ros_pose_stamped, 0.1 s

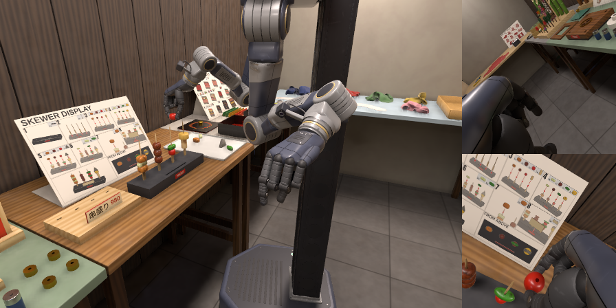R 428 -9 222, 7 22 -97, 95 -30 0, 12, tips 15 28 124, 15 64 125, 7 45 63, -10 42 56, -22 42 51. L 39 499 212, 20 28 -94, -54 -77 -34, 25, tips 15 -19 124, 15 -75 126, 6 -44 74, -10 -41 66, -21 -39 59. Base. Camera 40 967 497, 16 -91 -39, -99 -17 -1
right_pose: {position: {x: 0.4281, y: -0.0094, z: 0.2221}, orientation: {x: -0.802, y: -0.586, z: -0.091, w: 0.069}}
right_gripper: {position: 0.0116}
right_thumb: {thumb_x: 0.0154, thumb_y: 0.0281, thumb_z: 0.1243}
right_index: {index_x: 0.0152, index_y: 0.0643, index_z: 0.1248}
right_middle: {middle_x: 0.0067, middle_y: 0.0451, middle_z: 0.0630}
right_ring: {ring_x: -0.0100, ring_y: 0.0424, ring_z: 0.0560}
right_little: {little_x: -0.0218, little_y: 0.0420, little_z: 0.0507}
left_pose: {position: {x: 0.0394, y: 0.4992, z: 0.2121}, orientation: {x: -0.939, y: 0.295, z: -0.051, w: 0.167}}
left_gripper: {position: 0.0255}
left_thumb: {thumb_x: 0.0150, thumb_y: -0.0187, thumb_z: 0.1242}
left_index: {index_x: 0.0151, index_y: -0.0748, index_z: 0.1256}
left_middle: {middle_x: 0.0062, middle_y: -0.0436, middle_z: 0.0739}
left_ring: {ring_x: -0.0097, ring_y: -0.0406, ring_z: 0.0657}
left_little: {little_x: -0.0210, little_y: -0.0388, little_z: 0.0593}
base: {forward: 0.0000, left: 0.0000, turn_left: 0.000}

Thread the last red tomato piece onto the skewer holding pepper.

right_pose: {position: {x: 0.4283, y: -0.0084, z: 0.2216}, orientation: {x: -0.802, y: -0.586, z: -0.091, w: 0.069}}
right_gripper: {position: 0.0000}
right_thumb: {thumb_x: 0.0163, thumb_y: 0.0386, thumb_z: 0.1219}
right_index: {index_x: 0.0167, index_y: 0.0549, index_z: 0.1224}
right_ring: {ring_x: -0.0103, ring_y: 0.0423, ring_z: 0.0562}
right_little: {little_x: -0.0214, little_y: 0.0421, little_z: 0.0505}
left_gripper: {position: 0.0259}
left_index: {index_x: 0.0151, index_y: -0.0750, index_z: 0.1256}
left_middle: {middle_x: 0.0062, middle_y: -0.0437, middle_z: 0.0741}
left_ring: {ring_x: -0.0098, ring_y: -0.0406, ring_z: 0.0658}
left_little: {little_x: -0.0207, little_y: -0.0388, little_z: 0.0593}
base: {forward: -0.0001, left: 0.0000, turn_left: 0.000}
